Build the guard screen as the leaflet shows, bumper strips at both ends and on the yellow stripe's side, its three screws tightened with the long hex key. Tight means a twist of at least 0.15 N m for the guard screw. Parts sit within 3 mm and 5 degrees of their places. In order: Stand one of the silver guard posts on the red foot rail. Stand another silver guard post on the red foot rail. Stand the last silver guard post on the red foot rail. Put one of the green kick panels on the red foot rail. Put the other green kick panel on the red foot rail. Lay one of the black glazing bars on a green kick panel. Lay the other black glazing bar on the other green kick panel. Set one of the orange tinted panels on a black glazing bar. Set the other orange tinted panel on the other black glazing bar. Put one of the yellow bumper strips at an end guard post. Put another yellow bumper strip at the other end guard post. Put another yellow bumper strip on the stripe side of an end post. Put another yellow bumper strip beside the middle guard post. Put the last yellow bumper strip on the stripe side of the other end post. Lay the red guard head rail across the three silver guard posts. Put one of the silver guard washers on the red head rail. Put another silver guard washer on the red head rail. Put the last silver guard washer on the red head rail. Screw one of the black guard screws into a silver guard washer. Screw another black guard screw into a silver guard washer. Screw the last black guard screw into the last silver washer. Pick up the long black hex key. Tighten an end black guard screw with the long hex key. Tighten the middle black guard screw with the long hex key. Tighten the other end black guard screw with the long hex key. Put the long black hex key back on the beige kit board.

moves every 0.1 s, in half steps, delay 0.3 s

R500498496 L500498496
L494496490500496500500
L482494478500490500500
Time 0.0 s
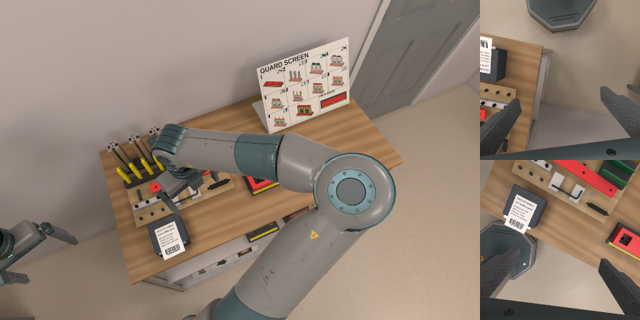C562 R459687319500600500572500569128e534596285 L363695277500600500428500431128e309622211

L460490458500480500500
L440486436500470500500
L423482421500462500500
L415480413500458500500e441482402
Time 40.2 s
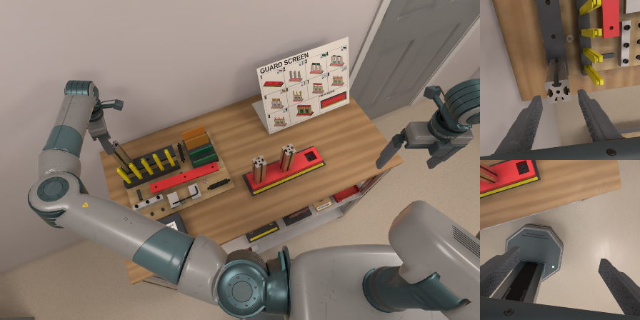C562 R603679336500600500600500499128e686630332 L369720380486599494540500408058e393645300

L504524500
L504544500
L504558500
L502560498
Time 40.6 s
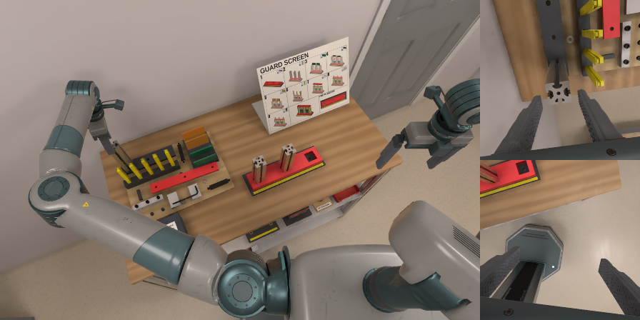C562 R603679336500600500600500499128e686630332 L369721380486599494540500408058e394645300

L502552498
L502534498
L502518498
hold
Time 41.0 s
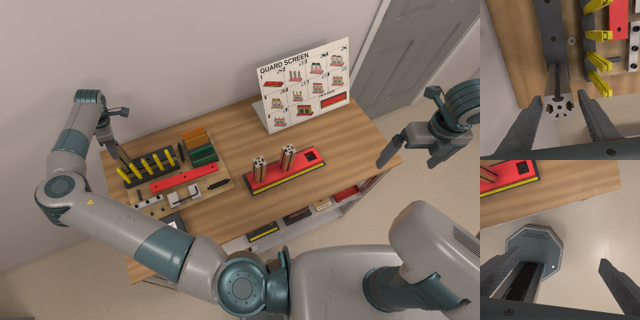C562 R603679336500600500600500499128e686630332 L369732381486599494540500408058e394648302

hold
hold
L502498498500500500460
L502498498500500500460
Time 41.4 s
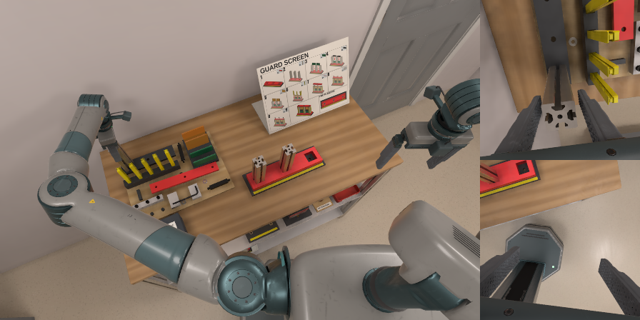C562 R603679336500600500600500499128e686630332 L369736381486599494540500408058e394650302

L502496498500500500460
L502496498500500500490
L502488496500500500490
L504472496500500500490
L504442498e502478498
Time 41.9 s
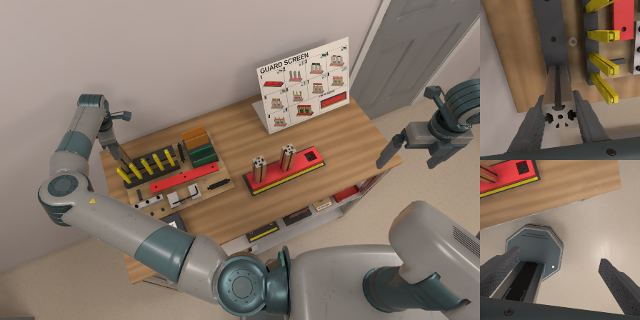C562 R603679336500600500600500499128e686630332 L369736381487599494540500408040e394650302

L504406498e502468498
L504378498e504460498
L506366498e506458500
L520370498e508456502
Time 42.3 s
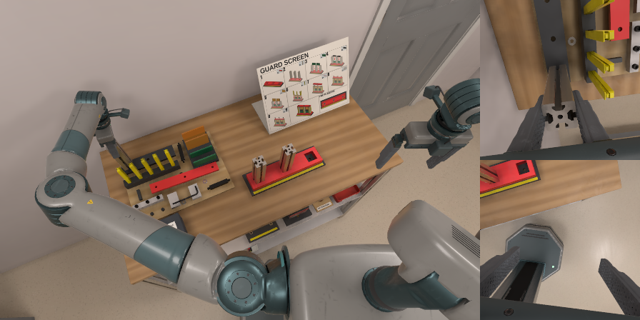C562 R603679336500600500600500499128e686630332 L369730381487599494540500408040e394649302

L544382500
L576406501
L604438503
L624464503
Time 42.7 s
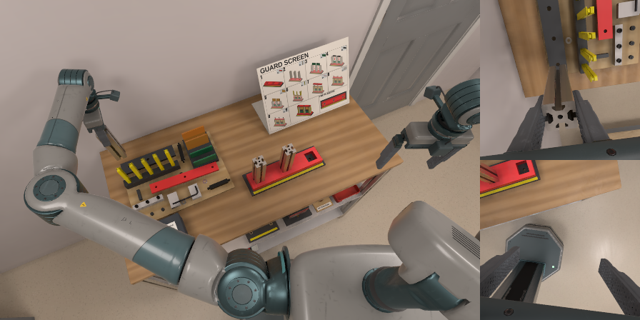C562 R603679336500600500600500499128e686630332 L371708381487599494540500408040e394641300

L632480503
L634488503
L636490503e518478530
L636490503e522474536
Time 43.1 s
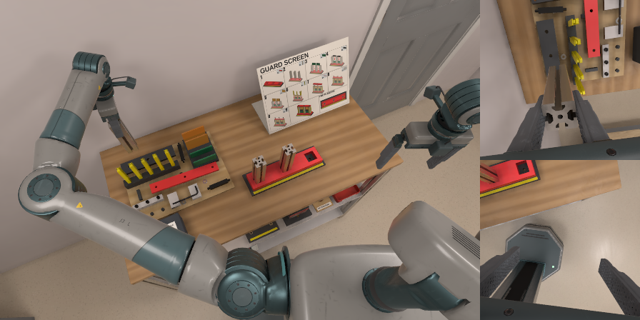C562 R603679336500600500600500499128e686630332 L389698381486599494540500408040e395637300

L636488503e526472542
L636490503e530474548
L636490503e536474556
L636492503e540472558
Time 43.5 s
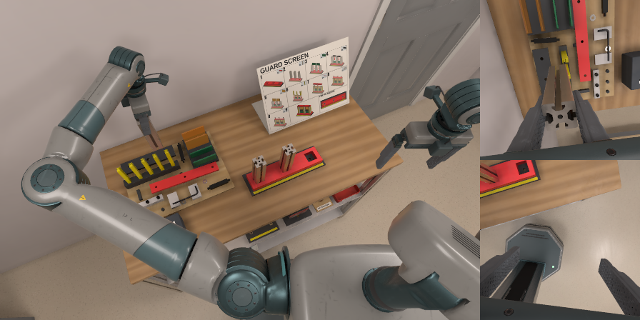C562 R603679336500600500600500499128e686630332 L413696382486599494540500408040e397633303

L638492503e546472562
L636490503e552470564
L636490503e556470566
L634488503e562470568
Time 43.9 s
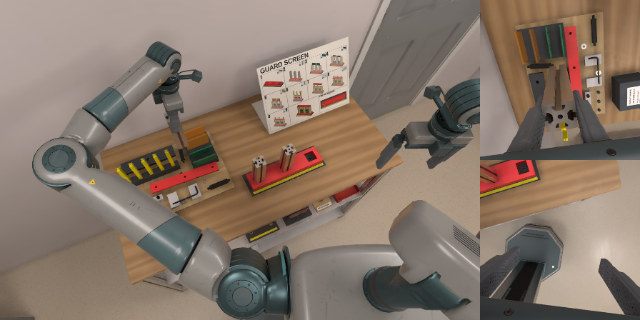C562 R603679336500600500600500499128e686630332 L437695383486599494540500408040e403629312

L634490503e568472570
L634490503e574474570
L632490503e578474567
L634488503e584476567
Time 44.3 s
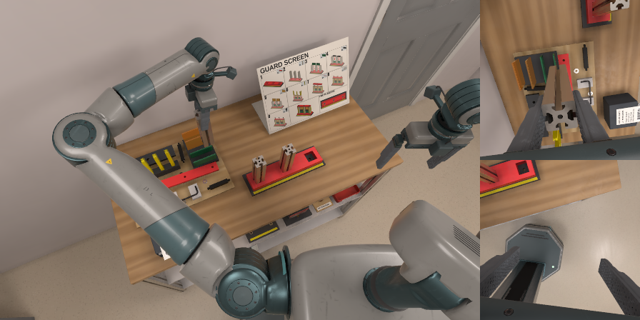C562 R603679336500600500600500499128e686630332 L461693384486599494540500408040e412623323

L632488503e590476565
L632490503e596478563
L632490503
L632490503
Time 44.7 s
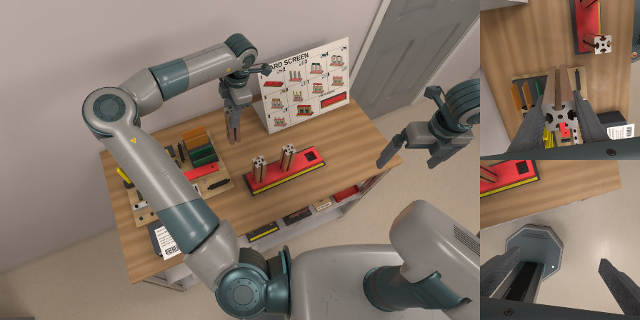C562 R604679336500600500600500499128e686630332 L485692385486599494540500408040e426618334

L630488503
L630488503
L628490503e614488541
L630490503
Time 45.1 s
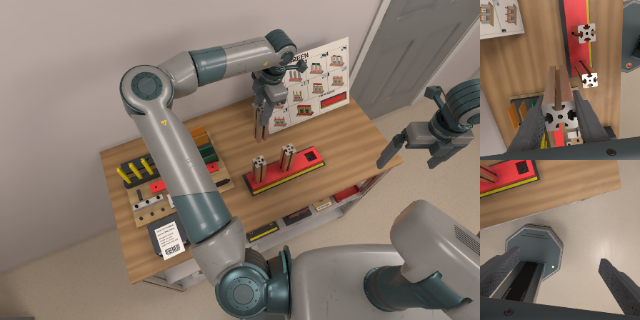C562 R604679336500600500600500499128e686630332 L509691386486599494540500408040e443614345

L630490503502500500500
L630494503
L626502503
L612528503
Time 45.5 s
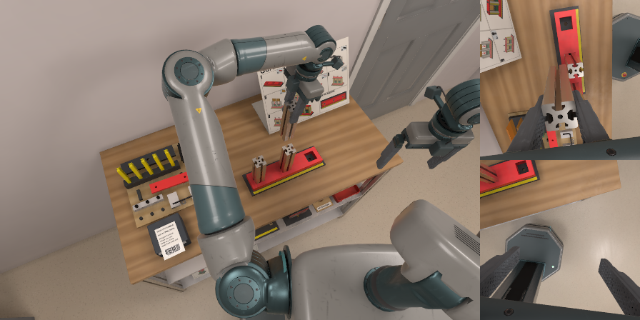C562 R604679336500600500600500499128e686630332 L532689387486599494540500409040e464612352

L586564501e584540523
L552598500e554556526
L522616500e528566526
L502624498e512568524
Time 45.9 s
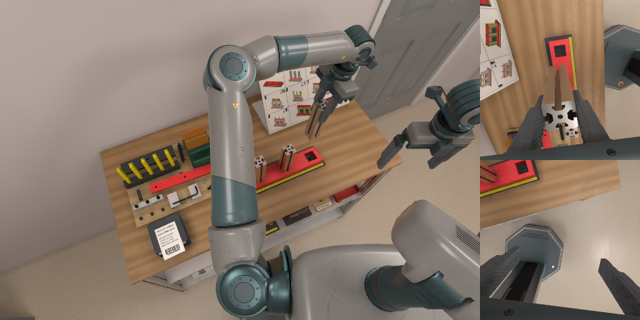C562 R604679336500600500600500499128e686630332 L555692388486599494540500408040e485613357

L494624498
L496608496
L498580496
L500548496
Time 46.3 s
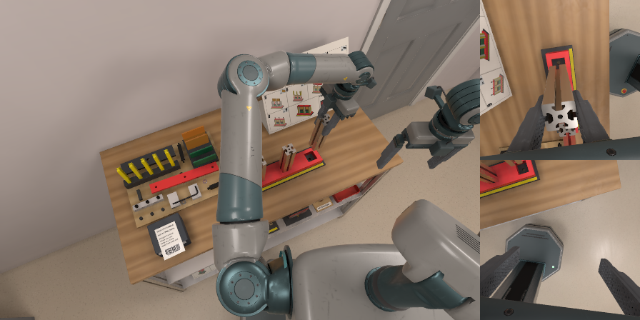C562 R604679336500600500600500499128e686630332 L560714389486599494540500408040e492623362

hold
hold
L496496498
hold
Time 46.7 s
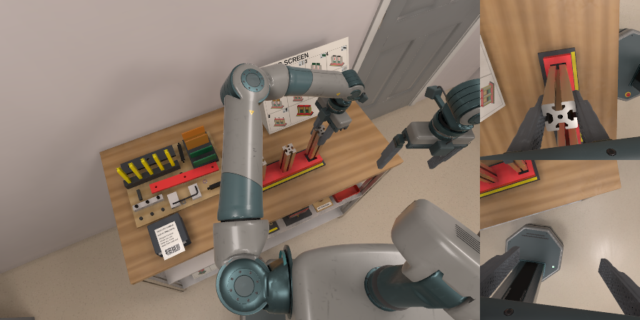C562 R604679336500600500600500499128e686630332 L560728388486599494540500408040e493633364

hold
hold
hold
L494498496
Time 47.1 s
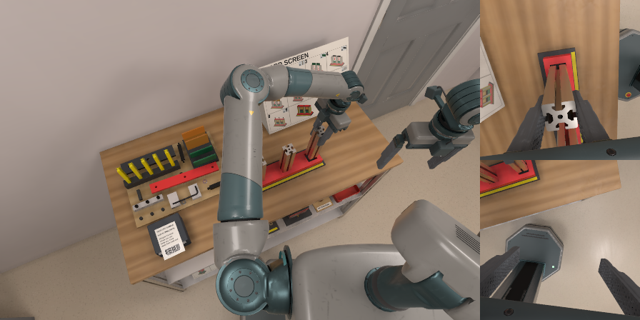C562 R604679336500600500600500499128e686630332 L560728388486599494540500408040e493633364

hold
hold
L496496496
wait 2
L500502504492500502500
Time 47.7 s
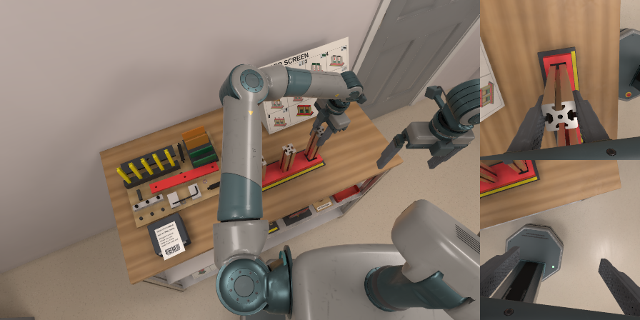C562 R604679336500600500600500499128e686630332 L559728388486599494540500408040e493633364

L504510512484500506500
L506516516478500508500
L508518518480500508500
L504512510488500504500
L500506504
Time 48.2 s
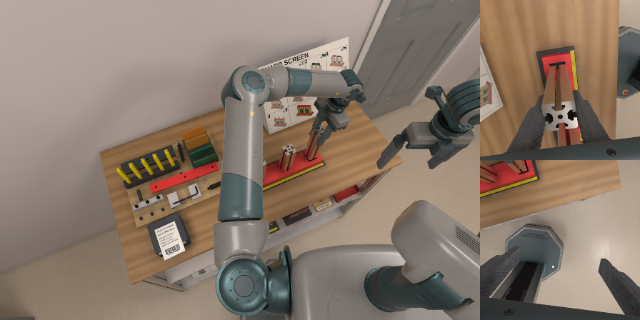C562 R604679336500600500600500499128e686630332 L560730390484598488540495409040e497638365

L498500502
L500498506
L502498508
L502498508502500500500
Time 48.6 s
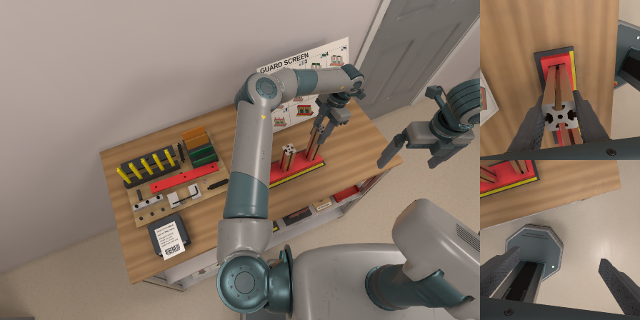C562 R604679337500600500600500499128e686630332 L561732392481596480541489409040e501642365

L498500500510500498500
L494504490520500494500
L490506482526500490500
L488506480526500490500
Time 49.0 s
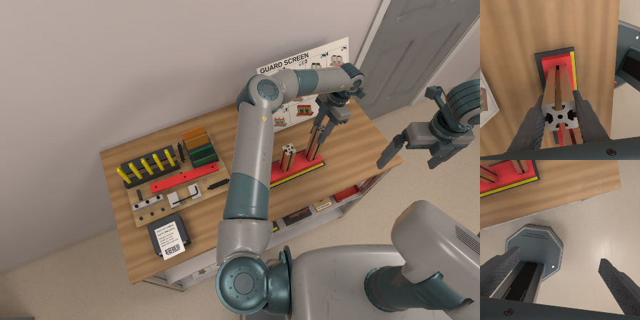C562 R604679336500600500600500499128e686630332 L561732393481596479541488409040e503643365

L490510484520500492500
L494514488
L496516494
L496516494
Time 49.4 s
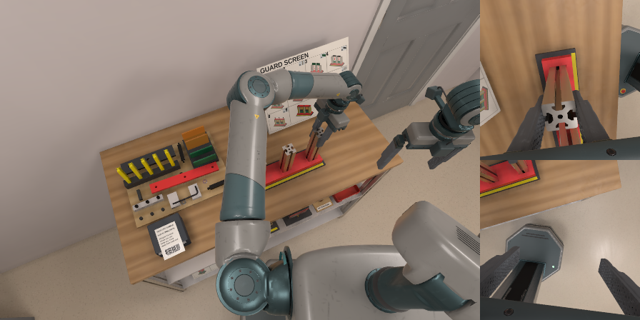C562 R604679336500600500600500499128e686630332 L560734390485598490540497409040e496639365

L496514496
L496510496
hold
hold
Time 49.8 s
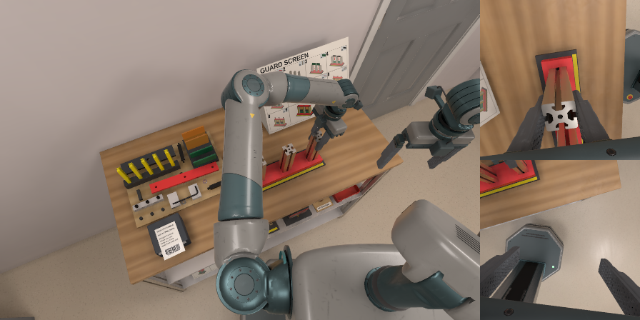C562 R604679336500600500600500499128e686630332 L560737388487599494540500408040e493639365

hold
L498504498500500500518
hold
hold
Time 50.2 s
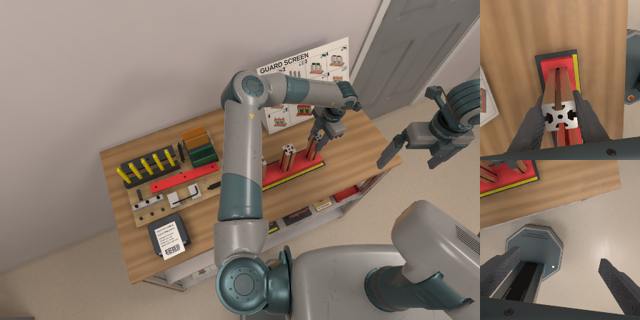C562 R604679336500600500600500499128e686630332 L559738388487599495540500408040e493640366

hold
L498494496
L498482496
L498462498
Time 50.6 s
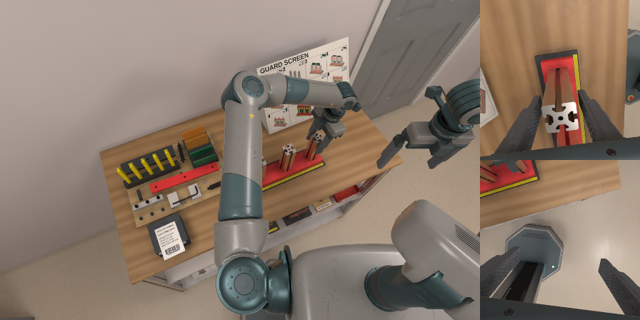C562 R604679336500600500600500499128e686630332 L559739388487599494540500408058e493640366

L496432498e498458492
L492406498
L470394496
L442406494500500498466
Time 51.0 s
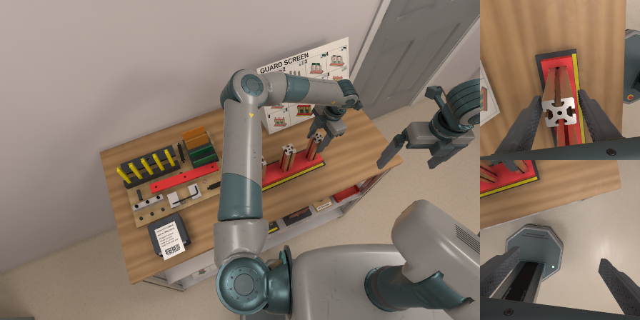C562 R604679336500600500600500499128e686630332 L559735388487599494540500408058e493638365

L408442495502500498500
L388480493502500496500
L376508493
L376520495500500496500e386508477
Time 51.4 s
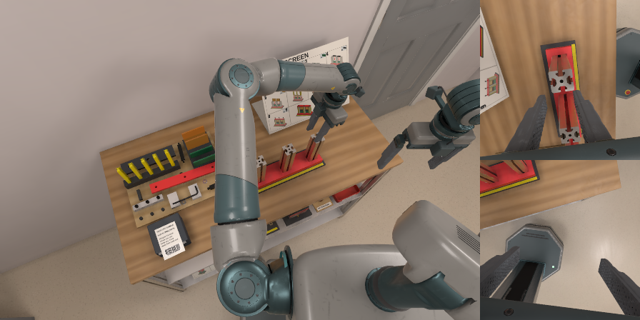C562 R604679336499600500600500499128e686630332 L553718388488599495540501408028e487627362

L376522493500500496500
L376522493502500496500
L376522491502500496500
L374524491502500496500
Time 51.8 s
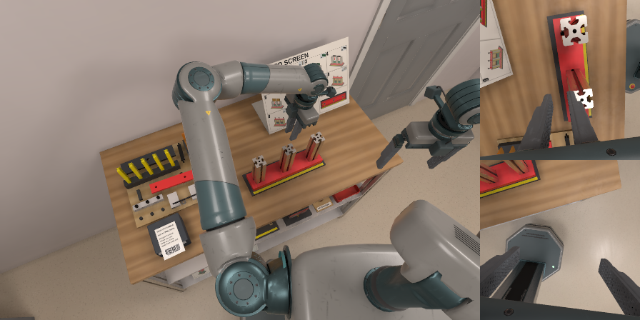C562 R604679336500600500600500499128e686630332 L531719387490599496540500408024e466625359

L374524493e398520451
L376522493502498496500e406518447
L378522493
L378522493502500496500
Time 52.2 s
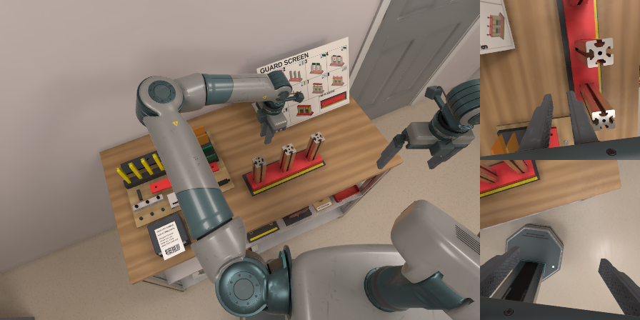C562 R604679336500600500600500499128e686630332 L509724386493600498540500408024e444628351

L378524493502500496500
L376522493502500496500
L376522493502500496500e428526432
L378524493
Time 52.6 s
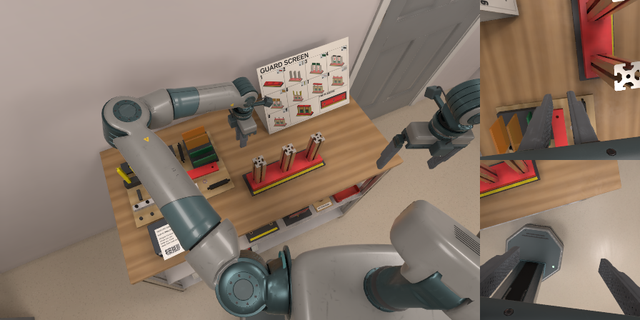C562 R604679336500600500600500499128e686630332 L487728386496600499540500408024e426632340

L384536493502500498500
L396554495502498498500
L422578495
L448592496
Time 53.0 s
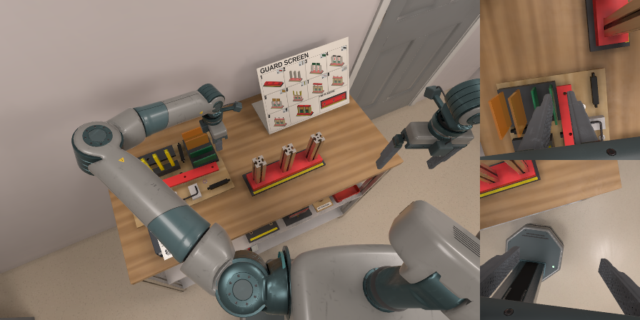C562 R603679336500600500600500499128e686630332 L464733385499600500540500408024e411637327

L476582498
L492560498e500538506
L500530498e500530504
L502510498502500500500e500518502
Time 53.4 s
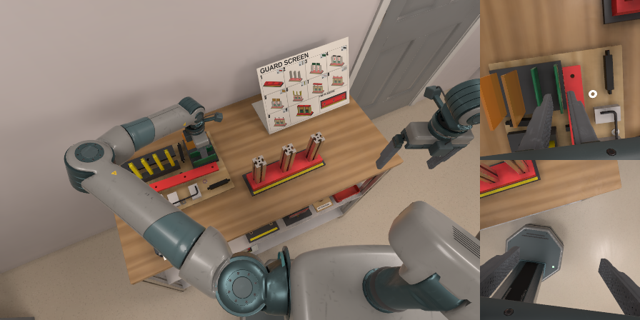C562 R603679336500600500600500499128e686630332 L450749385500600500541500409024e405647321

hold
hold
L500498498
L502500498
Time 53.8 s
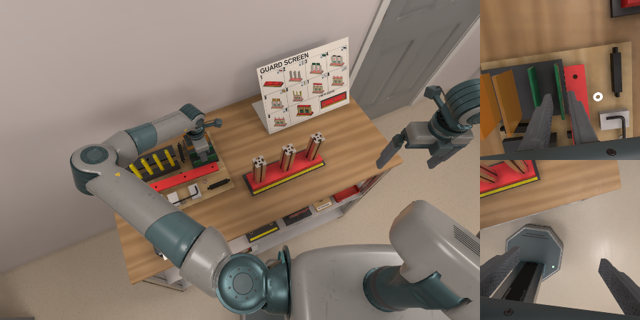C562 R603679336500600500600500499128e686630332 L450753385500600500541500409024e404651321

L504510498
L508520498
L508532498
L504536498
L502530498
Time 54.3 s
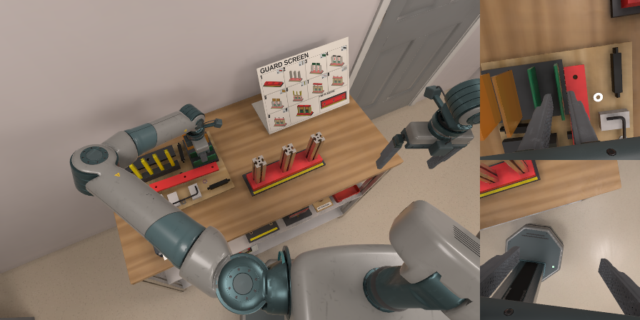C562 R603679336500600500600500499128e686630332 L450754385500600501541500409024e404651321

L502518498
L502506498500502500500
hold
hold
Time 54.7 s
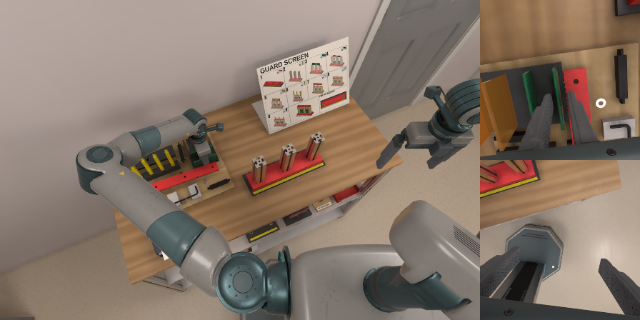C562 R603679336500600500600500499128e686630332 L451760384500600500541500409024e406654323

L502498498500500500476
hold
hold
hold
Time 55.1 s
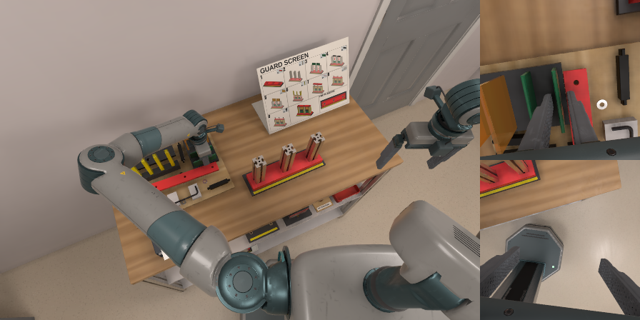C562 R603679336500600500600500499128e686630332 L451761384500600500540500408024e406655323

L500494496
L500480496
L502460498
L502424498
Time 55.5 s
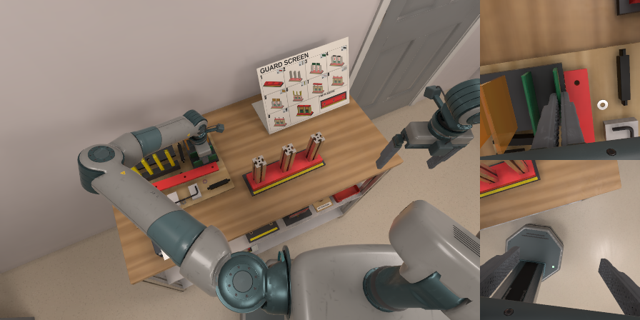C562 R603679336500600500600500499128e686630332 L451761385500600500540500408005e406655323

L502394498e492454484
L504372496e494446484
L514368496e500444490
L538378492e508452502
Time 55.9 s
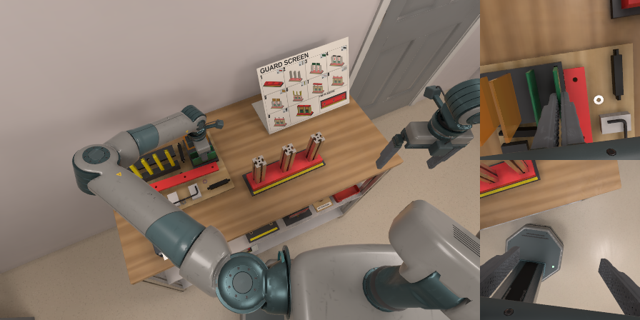C562 R603679336500600500600500499128e686630332 L451752385500600500540500408005e405652322

L566394486e518454516
L596422477e532456534
L618446473
L628462471
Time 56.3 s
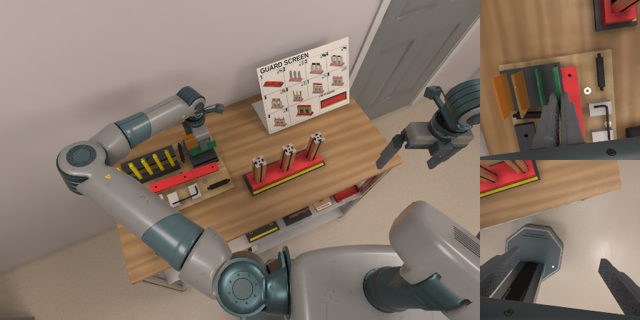C562 R603679336500600500600500499128e686630332 L455730384500600501540500409005e403643318

L630466471
L630468471e564468564
L630470471e570464564
L630470471e580464565
